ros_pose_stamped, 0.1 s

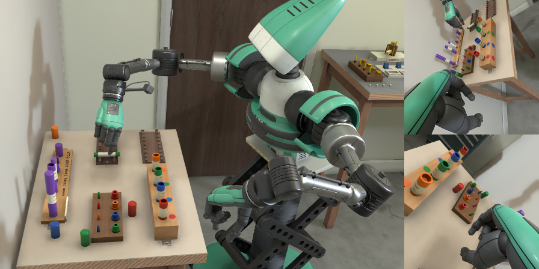R 600 -93 100, 18 -4 -98, 31 95 2, 14, tips 15 27 124, 15 67 125, 7 43 74, -10 40 66, -22 39 59. L 526 422 187, 18 3 -98, -23 97 -1, 14, tips 15 -26 125, 15 -67 126, 6 -43 74, -10 -40 66, -22 -39 59. Base. Camera 956 1001 843, -45 -73 -51, -88 47 9
right_pose: {position: {x: 0.6000, y: -0.0932, z: 0.1002}, orientation: {x: 0.159, y: 0.983, z: -0.003, w: 0.094}}
right_gripper: {position: 0.0138}
right_thumb: {thumb_x: 0.0155, thumb_y: 0.0266, thumb_z: 0.1241}
right_index: {index_x: 0.0152, index_y: 0.0673, index_z: 0.1252}
right_middle: {middle_x: 0.0066, middle_y: 0.0435, middle_z: 0.0742}
right_ring: {ring_x: -0.0096, ring_y: 0.0399, ring_z: 0.0658}
right_little: {little_x: -0.0217, little_y: 0.0389, little_z: 0.0592}
left_pose: {position: {x: 0.5260, y: 0.4217, z: 0.1868}, orientation: {x: -0.114, y: 0.989, z: 0.005, w: 0.091}}
left_gripper: {position: 0.0144}
left_thumb: {thumb_x: 0.0150, thumb_y: -0.0258, thumb_z: 0.1246}
left_index: {index_x: 0.0150, index_y: -0.0671, index_z: 0.1257}
left_middle: {middle_x: 0.0064, middle_y: -0.0433, middle_z: 0.0740}
left_ring: {ring_x: -0.0103, ring_y: -0.0400, ring_z: 0.0661}
left_little: {little_x: -0.0217, little_y: -0.0386, little_z: 0.0593}
base: {forward: 0.0000, left: 0.0000, turn_left: 0.000}

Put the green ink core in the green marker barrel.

right_pose: {position: {x: 0.6070, y: -0.1347, z: 0.0875}, orientation: {x: 0.160, y: 0.987, z: 0.004, w: 0.010}}
right_gripper: {position: 0.0139}
right_thumb: {thumb_x: 0.0156, thumb_y: 0.0266, thumb_z: 0.1241}
right_index: {index_x: 0.0145, index_y: 0.0676, index_z: 0.1250}
right_middle: {middle_x: 0.0066, middle_y: 0.0436, middle_z: 0.0744}
right_ring: {ring_x: -0.0097, ring_y: 0.0399, ring_z: 0.0658}
right_little: {little_x: -0.0215, little_y: 0.0389, little_z: 0.0593}
left_pose: {position: {x: 0.5261, y: 0.4219, z: 0.1866}, orientation: {x: -0.114, y: 0.989, z: 0.005, w: 0.091}}
left_gripper: {position: 0.0141}
left_thumb: {thumb_x: 0.0144, thumb_y: -0.0259, thumb_z: 0.1242}
left_index: {index_x: 0.0147, index_y: -0.0675, index_z: 0.1257}
left_middle: {middle_x: 0.0063, middle_y: -0.0435, middle_z: 0.0749}
left_ring: {ring_x: -0.0104, ring_y: -0.0401, ring_z: 0.0663}
left_little: {little_x: -0.0214, little_y: -0.0386, little_z: 0.0593}
base: {forward: -0.0001, left: -0.0001, turn_left: 0.000}
